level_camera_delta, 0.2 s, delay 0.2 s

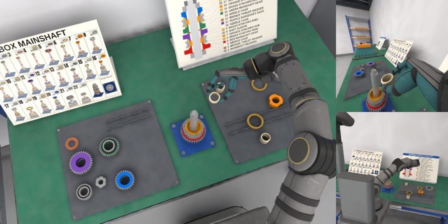R 102 780 407, -45 68 -58, -86 -15 48, 17, tips 14 18 105, 13 58 105, 5 37 53. Base. Camera 983, -5 91 42, 100 5 0

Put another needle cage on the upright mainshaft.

R464478474469516506485t500509498i501491498m500500500
